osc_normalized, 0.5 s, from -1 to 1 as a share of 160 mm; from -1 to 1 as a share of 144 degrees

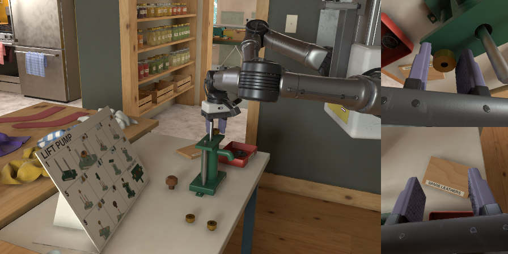R 494 -213 213, 75 -25 -62, -32 -95 0, 57. L 499 11 178, 0 0 -100, 91 43 0, 35. Base. Camera 534 1226 617, 4 -94 -33, -100 -5 3

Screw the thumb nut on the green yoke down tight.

[0.000, 0.000, 0.000, 0.000, 0.000, 0.000, -0.22, 0.000, 0.000, 0.000, -0.002, -0.001, 0.438, 0.25, 0.000, 0.000, 0.000]
